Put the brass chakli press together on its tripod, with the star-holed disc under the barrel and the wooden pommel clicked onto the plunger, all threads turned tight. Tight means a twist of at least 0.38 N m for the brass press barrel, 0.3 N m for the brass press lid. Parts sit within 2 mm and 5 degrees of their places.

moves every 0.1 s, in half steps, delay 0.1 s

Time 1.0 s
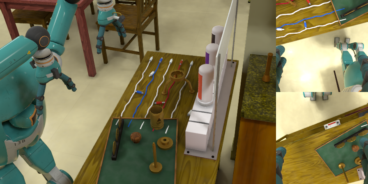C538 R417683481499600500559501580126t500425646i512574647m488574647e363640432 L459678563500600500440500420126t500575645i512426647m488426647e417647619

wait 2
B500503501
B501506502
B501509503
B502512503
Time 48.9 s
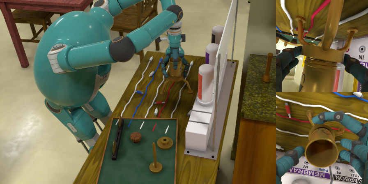C538 R526722583500600500486500599064t500459645i512541646m488540646e474669529 L526739583493544410599514499071t500542647i512460649m488449647e515677699

R498502500498394500500e506514499
R500500500498394500500
R500500500500394500500
R500500500500394500500e504512499
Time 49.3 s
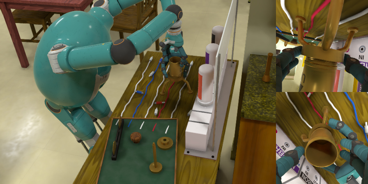C538 R526722583500600500420500560064t500459645i512541646m488540646e475673529 L526739583493544410599514499071t500542647i512460649m488449647e515677699

R500500500500394500500
R500500500500396498500
R500502498500396500500e501512496
R500500500500398500500
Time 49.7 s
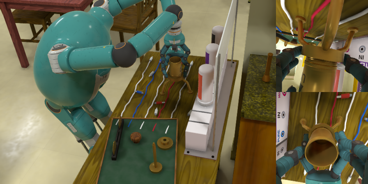C538 R526722583500600500401500485064t500459645i512541646m488540646e476675528 L526739583493544410599514499071t500542647i512460649m488449647e515677700

R500500500500410500500
R500500500500430498500
R500500500500460498500
hold
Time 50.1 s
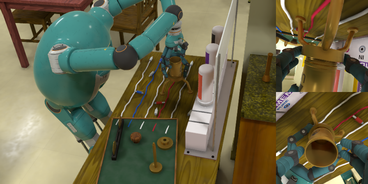C538 R526722583501600500427501432064t500459645i512541646m488540646e476677528 L526739583493544410599514499071t500542647i512460649m488449647e515677700

hold
hold
R500500500500502500500t500505500i500495500m500495500
R500500500500504500500
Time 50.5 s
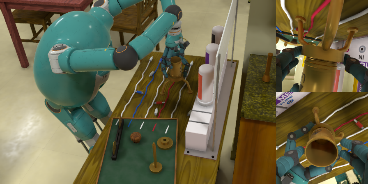C538 R526722583501600500428501431062t500460645i512540646m488539647e476678528 L526739583493544410599514499071t500542647i512460649m488449647e515677700

R500500500500506500500t500505500i500495500m500495500e498492500
R500500500500506500500t500505500i500495500m500495500
R500498498500510500500t500500501i500495500m500495500
R500500498500516500500t500499500i500495500m500495500
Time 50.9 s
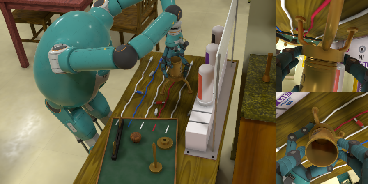C538 R526722583501600500424501435052t500464646i512533647m488533647e476677528 L526739583493544410599514499071t500542647i512460649m488449647e515677700

R500500498500532500500i500495500m500495500
R500500500500550502500i500495500m500495500
R500500502500576502500t500501500i500499500m500499500e499488504
R500500502500598500500t500514498i500491498m500491498
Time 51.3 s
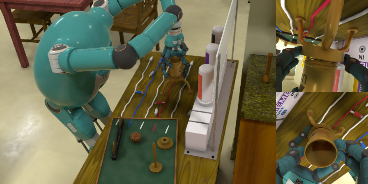C538 R526722583500600500406500467051t500463645i512530647m488531647e476675529 L525739583493544410599514499071t500542647i512460649m488449647e515677699

R500500502500606500500t500527492i500481494m500480494
R500500502500608500500t500535487i500473491m500472491e496488501
R500500502500608500500
R500498502500610500500i500472491m500471491e494480501
